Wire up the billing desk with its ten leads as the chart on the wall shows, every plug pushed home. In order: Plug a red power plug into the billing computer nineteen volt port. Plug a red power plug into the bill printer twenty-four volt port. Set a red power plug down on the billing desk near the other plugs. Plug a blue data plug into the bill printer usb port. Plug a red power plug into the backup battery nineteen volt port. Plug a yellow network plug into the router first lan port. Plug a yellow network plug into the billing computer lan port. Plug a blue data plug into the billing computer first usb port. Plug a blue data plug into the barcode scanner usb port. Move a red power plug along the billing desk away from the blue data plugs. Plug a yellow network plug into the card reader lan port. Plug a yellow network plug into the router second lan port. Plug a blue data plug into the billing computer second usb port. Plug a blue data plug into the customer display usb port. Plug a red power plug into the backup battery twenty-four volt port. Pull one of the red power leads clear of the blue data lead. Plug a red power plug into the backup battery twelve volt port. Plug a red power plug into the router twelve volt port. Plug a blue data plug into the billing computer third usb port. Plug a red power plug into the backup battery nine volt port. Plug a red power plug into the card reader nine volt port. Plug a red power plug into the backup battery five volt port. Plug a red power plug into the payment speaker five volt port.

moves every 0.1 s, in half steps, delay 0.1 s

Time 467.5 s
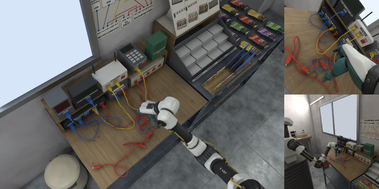C560 R518755368500600501409500542071t515488623i515605624m506544574r490540566l479539559e591746313

Rt500514499i500487501
Rt500508494i500489493
Rt500511486i500490489
Rt500510484i501489483
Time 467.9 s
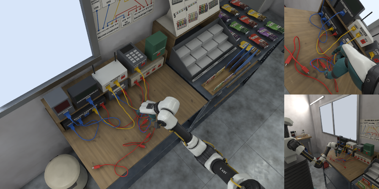C560 R518755368500600501409500542043t516507621i515586623m506544574r490540566l479539559e591746313

Rt500510488i501490488
Rt501512494i501489493
Ri501490498
Rt502511499i502488500
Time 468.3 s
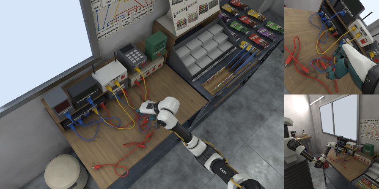C560 R518755368500600501409500542020t517523607i517572608m506544574r490540566l479539559e591746313

Ri501489500
Ri501495500
Rt500505500i500497500
Rt499496500i500497499
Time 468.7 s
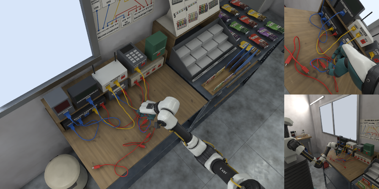C560 R518755368500600501409500542008t518530606i518563608m506544574r490540566l479539559e591746313

Rt500502497i502490496m500500498r500500498l500500498
Rt500501500i500499500m500500501r500500501l501500500
Rm500500501r500500501
Rt500501500i499502501r500500501l500500501
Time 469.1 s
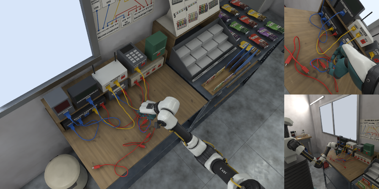C560 R518755368500600501409500542004t518532606i518559607m507544574r490540566l479539559e591746313

Rt500501500i500502500
Ri500501500
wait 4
R498508502
R495520507
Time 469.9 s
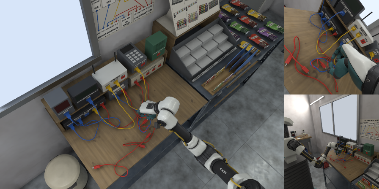C560 R518755369500600501409500542004t518533606i518560607m507544574r490540566l479539559e591746313

R491532511
R489536513
R489542515
R491544515
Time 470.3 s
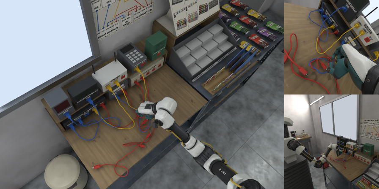C560 R516763372500600501409500542004t518533606i518560607m507544574r490540566l479539559e589747311

R493544511
R495540507
R498534502
R500528500
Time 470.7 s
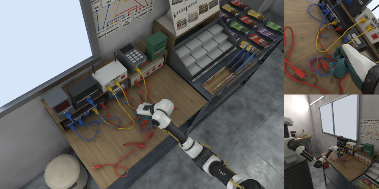C560 R515771374500600501409500542004t518533606i518560607m507544574r490540566l479539559e589748310

R500520498
R500514496
R500506496
hold
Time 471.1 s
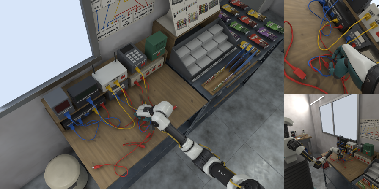C560 R515776374500600501409500542004t518533606i518560607m507544574r490540566l479539559e589749308

hold
hold
hold
R502498498
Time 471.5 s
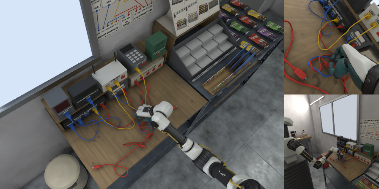C560 R515776374500600501409500542004t518533606i518560607m507544574r490540566l479539559e589749308

hold
hold
R502498496
R505500493
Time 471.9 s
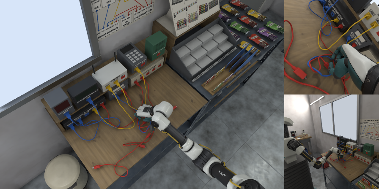C560 R515776374500600501409500542004t518533606i518560607m507544574r490540566l479539559e589749308

R509500489
R513498487
R513498487
R513498487
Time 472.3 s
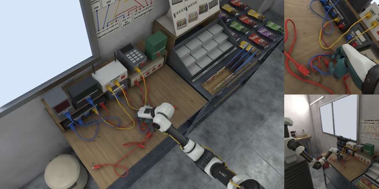C560 R517777372500600501409500542004t518533606i518560607m507544574r490540566l479539559e592750307

R513500487
hold
R503498494
Rt500499501
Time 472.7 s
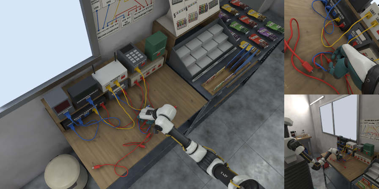C560 R518777370500600501409500542004t517534606i518560607m507544574r490540566l479539559e594751307

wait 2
R500486498
R498478500
R494466505
R488466505
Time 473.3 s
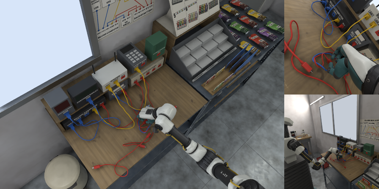C560 R518774371500600501409500542004t517533606i518560607m507544574r490540566l479539559e594750308

R481470508
R477480508
R478486506
R484490504
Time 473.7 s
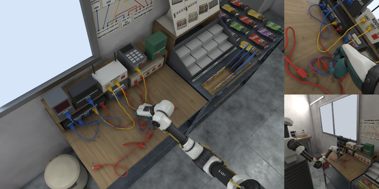C560 R514770373500600501409500542004t517533606i518560607m507544574r490540566l479539559e589749309

R490494503
R494494501
hold
hold
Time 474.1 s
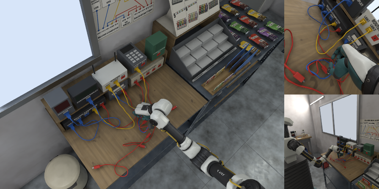C560 R512770374500600501409500542004t517533606i518560607m507544574r490540566l479539559e586748309

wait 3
R504508500
R506518501
R506524501
R504522502
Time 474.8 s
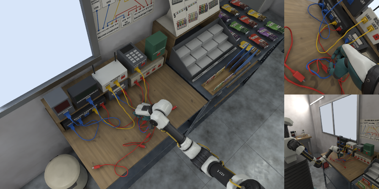C560 R513773374500600501409500542004t517533606i518560607m507544574r490540566l479539559e587748309

R502520498
R500514498
R500506496
hold
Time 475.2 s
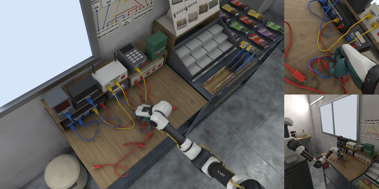C560 R513777374500600501409500542004t517533606i518560607m507544574r490540566l479539559e587749308

hold
hold
hold
hold
R500498498
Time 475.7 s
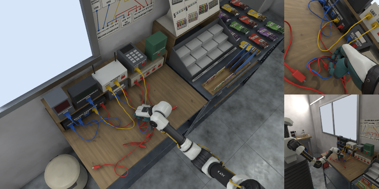C560 R513777374500600501409500542004t517533606i518560607m507544574r490540566l479539559e587749308

R500500498
R500502498
R502502498
R502502498
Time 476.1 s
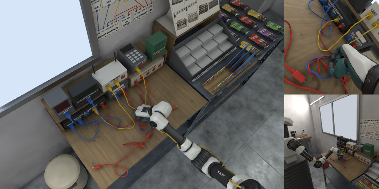C560 R513777374500600501409500542004t517533606i518560607m507544574r490540566l479539559e587749308

R500496498
R500496498
hold
hold
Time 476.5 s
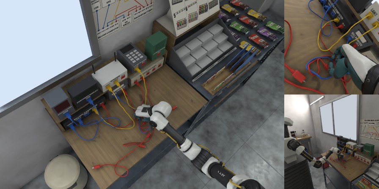C560 R513777374500600501409500542004t518533606i518560607m507544574r490540566l479539559e587749308

hold
hold
hold
R507496491
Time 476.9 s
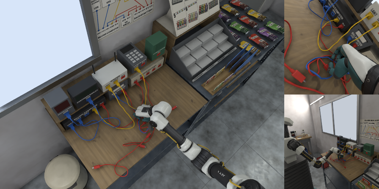C560 R513777374500600501409500542004t518533606i518560607m507544574r490540566l479539559e587749308

R515496484
R518496480
R518498482
R515498484
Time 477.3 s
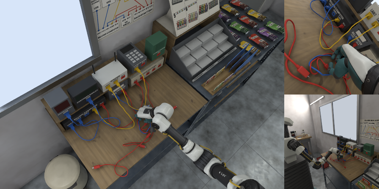C560 R516777372500600501409500542004t518533606i518560607m507544574r490540566l479539559e590750307

R511498487
R507496491
hold
R500486498
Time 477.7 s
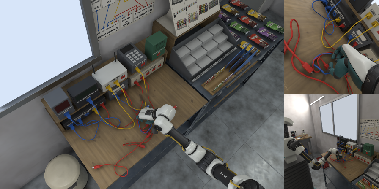C560 R518777370500600501409500542004t518533606i518560607m507544574r490540566l479539559e594751306

R496474500
R488464505
R481464508
R477472512
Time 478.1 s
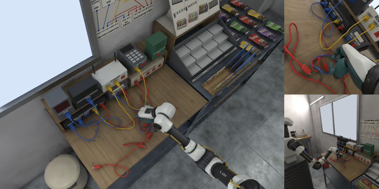C560 R516772371500600501409500542004t517533606i518560607m507544574r490540566l479539559e591749308

R477486512
R481494510
R486494505
R494494503
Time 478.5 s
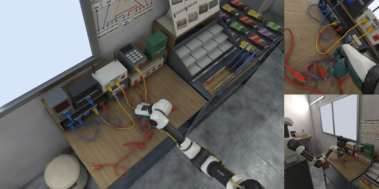C560 R512771374500600501409500542004t517533606i518560607m507544574r490540566l479539559e585747309

hold
hold
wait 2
R500508498
R500518498
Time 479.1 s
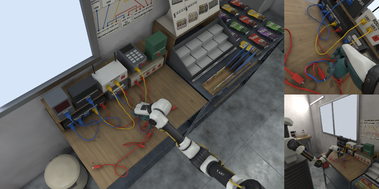C560 R511771374500600501409500542004t517533606i518560607m507544574r490540566l479539559e585747309

R500522498
R500518498
R494512501
R488504501
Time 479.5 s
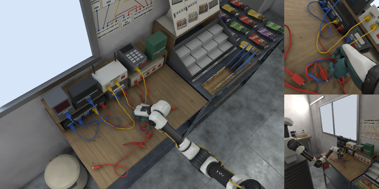C560 R511776375500600501409500542004t517533606i518560607m507544574r490540566l479539559e585748308

R486500503
R488500503
hold
R498496498
